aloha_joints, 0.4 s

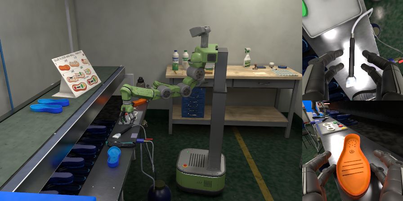R joints 15 -1 45 51 101 -102 40, 606 -95 31, 36 86 -35, 92 -39 0, 97, tips 18 -57 146, 18 56 146, -18 48 147, -18 -48 147. L joints 37 40 40 28 51 -137 -2, 546 548 66, 0 0 -100, -96 29 0, 43, tips 18 29 147, 18 -29 147, -18 -29 147, -18 29 147. Torso joints 582. Base. Camera -47 2258 869, 22 -92 -33, -97 -23 -1
[0.645, 0.692, 0.697, 0.480, 0.896, -2.383, -0.042, 0.34, 0.018, 0.029, 0.147, 0.018, -0.029, 0.147, -0.018, -0.029, 0.147, -0.018, 0.029, 0.147, 0.259, -0.017, 0.793, 0.895, 1.757, -1.779, 0.693, 0.77, 0.018, -0.057, 0.146, 0.018, 0.056, 0.146, -0.018, 0.048, 0.147, -0.018, -0.048, 0.147, 0.582, 0.000, 0.000, 0.000]

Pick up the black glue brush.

[0.643, 0.673, 0.604, 0.527, 0.814, -2.262, -0.122, 0.34, 0.018, 0.030, 0.147, 0.018, -0.030, 0.147, -0.018, -0.030, 0.147, -0.018, 0.029, 0.147, 0.259, -0.017, 0.793, 0.895, 1.758, -1.780, 0.693, 0.77, 0.018, -0.057, 0.146, 0.018, 0.055, 0.146, -0.018, 0.046, 0.147, -0.018, -0.046, 0.147, 0.582, 0.000, 0.000, 0.000]
